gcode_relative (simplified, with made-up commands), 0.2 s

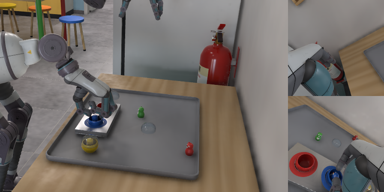R 551 -447 803, -1 0 -100, 98 -17 -1, 10, tips 24 37 133, 26 79 136, 9 54 91. L 661 -34 1048, 0 0 -100, -100 0 0, 119, tips 21 14 152, 30 -130 154, 6 -130 154. Camera 719 -1364 1324, -2 90 -43, 100 4 5

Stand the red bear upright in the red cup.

T1 G91 G1 X8.6 Y-4.0 Z11.6
T1 M100 (middle) 0.0 0.1 1.2
